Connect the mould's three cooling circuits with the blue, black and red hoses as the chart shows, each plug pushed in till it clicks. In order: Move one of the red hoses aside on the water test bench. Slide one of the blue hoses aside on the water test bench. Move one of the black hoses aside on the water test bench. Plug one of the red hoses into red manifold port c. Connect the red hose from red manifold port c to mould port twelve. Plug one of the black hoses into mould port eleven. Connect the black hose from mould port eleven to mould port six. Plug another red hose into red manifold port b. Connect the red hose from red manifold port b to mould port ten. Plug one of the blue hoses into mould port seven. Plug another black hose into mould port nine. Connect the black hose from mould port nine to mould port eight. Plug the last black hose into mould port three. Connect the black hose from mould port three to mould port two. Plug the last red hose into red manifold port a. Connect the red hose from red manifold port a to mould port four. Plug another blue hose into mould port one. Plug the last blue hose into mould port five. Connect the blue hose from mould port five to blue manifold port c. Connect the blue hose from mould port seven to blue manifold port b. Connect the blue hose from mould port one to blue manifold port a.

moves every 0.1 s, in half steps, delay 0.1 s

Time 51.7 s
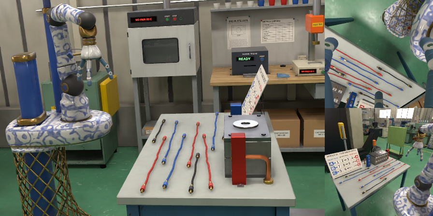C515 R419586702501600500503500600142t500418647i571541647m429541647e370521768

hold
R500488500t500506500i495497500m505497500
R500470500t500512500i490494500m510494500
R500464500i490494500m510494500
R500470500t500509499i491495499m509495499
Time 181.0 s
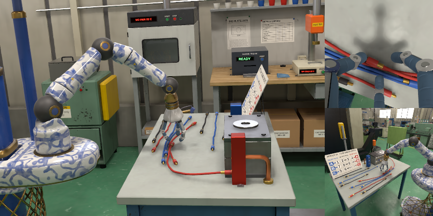C515 R504661715506598517468518407049t500468646i528516647m472517647e433554695

Rt500503500i497498500m503498500
R497500503497492500500t500505500i496497500m504497500
R496502504494484500500i496497500m504497500
R493504507493478501500t500505500i496497500m504497500
R491504508493472501500t500505500i496498500m505498500
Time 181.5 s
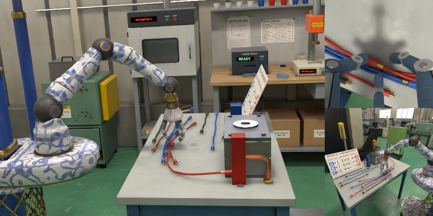C515 R503661715505599514476515404040t500472646i524514647m475514647e433555696

R493504510492468500500t500501500i499500500m501500500
R493504510492466500500t500504499i494497498m506497498
R490504509490466501500t500501500i498499500m502499500
R490504509490466501500t500503499i496498498m504497498
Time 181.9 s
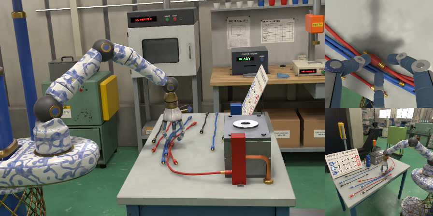C515 R501662717502600509500509400031t500476646i520512646m479512646e433556698

R490504509492464500500t500505498i494496497m507496497
R490506509492466500500t500501500i499499500m501499500
R491508508492472500500t500503499i496498499m504498499
R494510505494480500500t500505499i494497498m506497498
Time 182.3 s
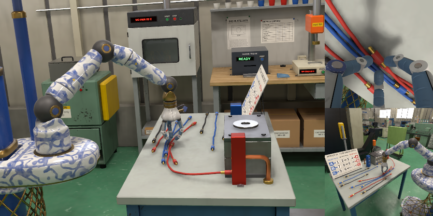C515 R499664719500600502525502403023t500480645i516509645m484509645e432558700

R497516503497490500500t500498502i503502502m497502502
R500520500t500496502
R500514500
R500504500500500500500
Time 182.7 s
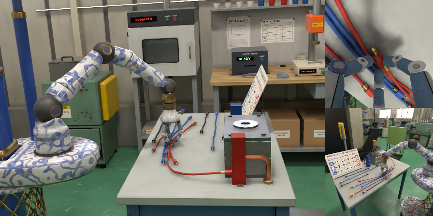C515 R498667719500600500532500405026t500478647i518510646m482510646e433559701

hold
hold
R499502499
R499506499
R500508500
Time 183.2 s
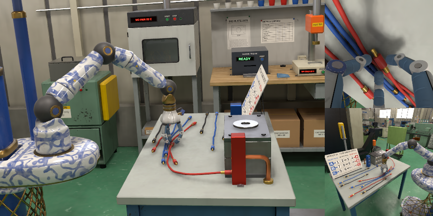C515 R498668719500600500532500405029t500477647i519511647m481511647e433560701

R501510501
R500510500
R500500500
Rm499500500
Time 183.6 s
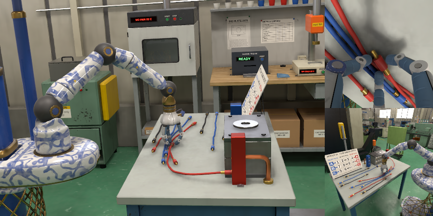C515 R498669720500600500532500405029t500478646i519511647m481512647e434560701

R500500500
Rt500499500
hold
hold
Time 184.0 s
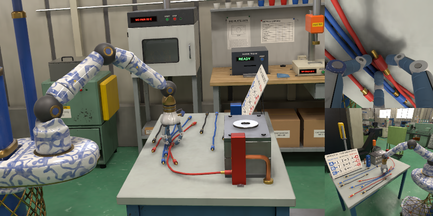C515 R498669720500600500532500405029t500477646i519511647m480512647e433560701

hold
hold
R500498500t500500501i499499500m502499500
R501496499t500501500i497498499m503498499
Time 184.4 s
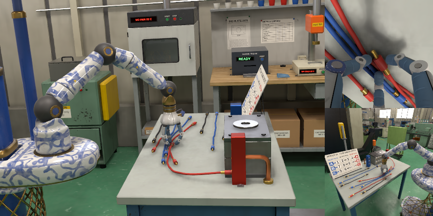C515 R498669720500600500532500405029t500477646i519511647m480512647e433560701

R511496498t500505498i492496497m508495497
R520498495t500501500i499500500m501499500
R524500494t500503499i497498499m504498499
R527502494t500505498i494497497m506496497
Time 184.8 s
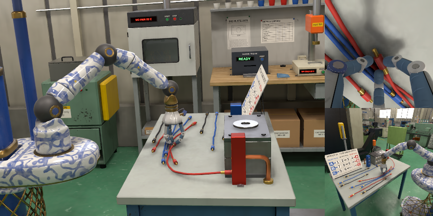C515 R502668719500600500532500405022t500480646i515509646m484509646e436562701

R523508495t500508497i491495496m509495496
R514516498t500499501i503502501m497502501
R507512499i506504503m496505503
R504510499i504502503m499504502
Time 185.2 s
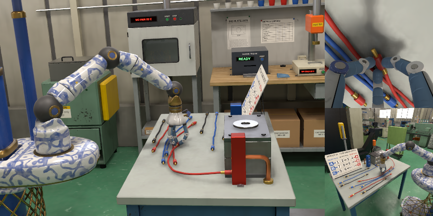C515 R505670718500600500532500405019t500482645i515509645m484507646e438565700

Rt500501500i496497499m505499499
Rt500505498i491495496m509497497
Rt500506497i490494495m510497496
R503502500t500506497i490494495m511496495
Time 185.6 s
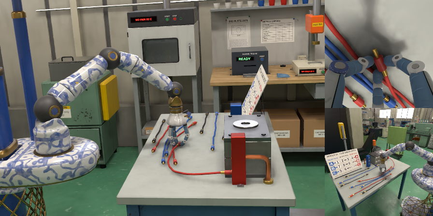C515 R505670718500600500532500405019t500483645i516509646m484507646e438565700

R514498501500506500500t500506498i489494495
R530494500500514500500t500504499i491495496m509498497
R544488500500524500500t500502500i492496497m506500498
R557484502501530499500m506500498
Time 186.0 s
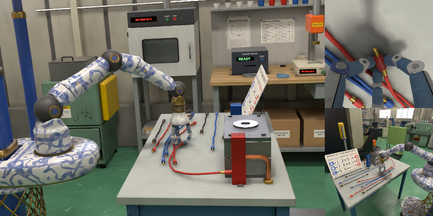C515 R511669718500600499522500403017t500485645i516508646m485505645e441570700

R565482500500532497500
R569480499499534499500t500502499i491496496
R570482493500534500500
R569486486501532499500
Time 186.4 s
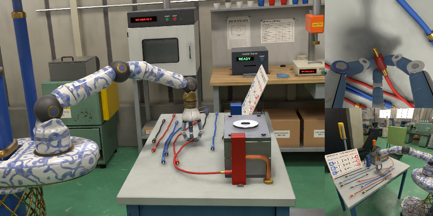C515 R526665718500600499497499400017t500485645i517508647m486505645e450584695

R559492481501524499500t500503499i490495495m507498497
R535496484501514499500t500504498i488495494m509497496
R514500492e517552468
Re508528485
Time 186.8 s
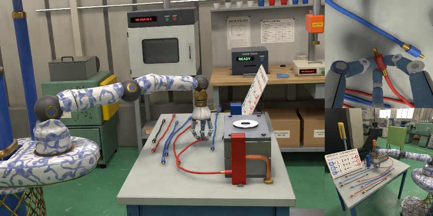C515 R534664715500600500485500401016t500485645i516508646m486505645e458601686

hold
hold
Ri489495495m508498497
Rt500501500i495498498m503499499
Rt500499500i501500500m499500500
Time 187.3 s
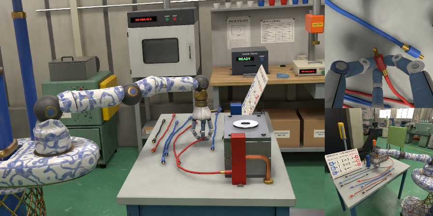C515 R534664715500600500485500401016t500485645i516508646m486505645e458602685

R499500499i501501500m499501500
Rt500498500i501501500m499501500
Rt500497500i502501500m497502500
Rt500490501i507504500m492506501
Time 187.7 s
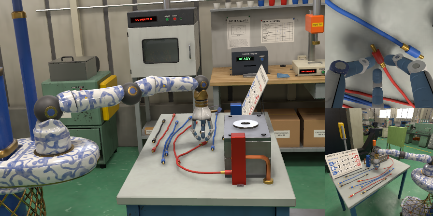C515 R534664715500600500485500401019t500483645i518509647m485506645e458602685

Rt500489501i507505500m491507501
Rt500491501m493507501
hold
hold
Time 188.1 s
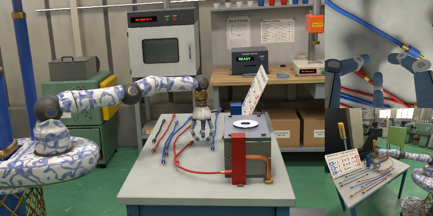C515 R534664715500600500485500401039t500472646i524514647m476513646e458602685

Rm499501500
R500498500t500498501i501501500m498501500
R500486500t500496501i503502500m497502500e500502494
R499468499e501486499
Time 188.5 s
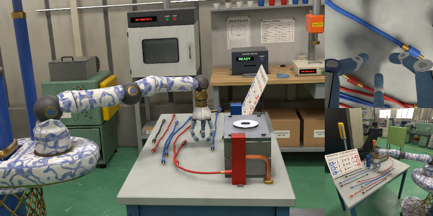C515 R534663715500600500485500401042t500471647i525515647m475514646e458602685

R496466501501508499500t500498500i502501500e486442523
R488476508504518499500e472414534
R484486506507526496500e469414531
R483498508509528495500
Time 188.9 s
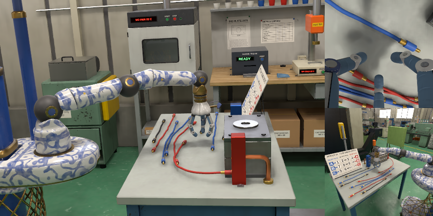C515 R533658716501600502476503403047t500468647i527516647m473516647e454587691

R481502509509528495500
R480502510507530496500
R478504509507530496500
R481504509509528495500
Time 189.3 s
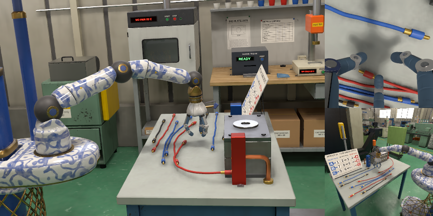C515 R529658718506600508455510411047t500468647i527516647m473516647e448576695

R483504508509526498500
R486504508506522497500
R490504504506516497500
R493500504504512499500
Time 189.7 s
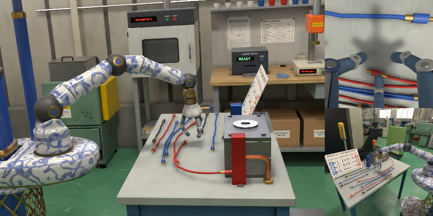C515 R526660720510599512440516421047t500468647i527516647m473516647e444570697

hold
R499500501500502500500
hold
hold
